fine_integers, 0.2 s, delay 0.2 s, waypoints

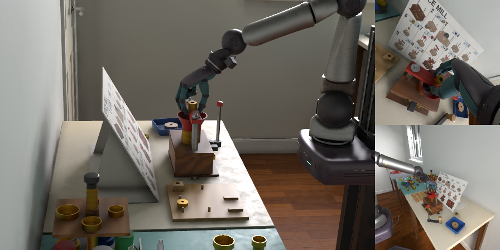R 515 21 179, 2 2 -100, 100 2 2, 24, tips 15 26 124, 24 66 125, 7 65 126, -10 43 56, -22 42 51. Base. Camera 776 1777 801, -13 -93 -35, -99 12 4
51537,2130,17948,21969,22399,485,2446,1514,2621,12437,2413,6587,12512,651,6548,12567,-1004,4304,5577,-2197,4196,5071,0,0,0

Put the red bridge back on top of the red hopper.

51537,2130,18548,21967,22407,490,3621,1513,1788,12457,2459,7405,12539,636,7411,12548,-1010,4267,5673,-2159,4197,5062,23,-8,0
